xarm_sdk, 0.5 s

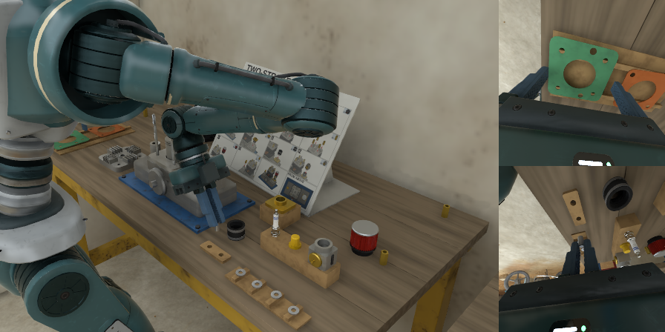R 246 -206 90, -1 -49 -87, 100 -3 0, 9. L 258 555 40, 1 -1 -100, 100 1 1, 110. Base. Camera -236 -821 619, 61 65 -46, 73 -68 0
right.set_servo_cartesian([245.7, -205.9, 90.2, 179.9, 29.6, 88.4])
right.set_gripper_position(67)
left.set_servo_cartesian([258.0, 554.8, 40.0, 179.4, 0.6, 90.3])
left.set_gripper_position(848)
base.move(0.0, 0.0, 0.0)

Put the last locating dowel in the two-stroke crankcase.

right.set_servo_cartesian([272.0, -145.8, 120.4, 179.8, 29.9, 133.1])
right.set_gripper_position(0)
left.set_servo_cartesian([258.0, 554.9, 39.9, 179.4, 0.6, 90.3])
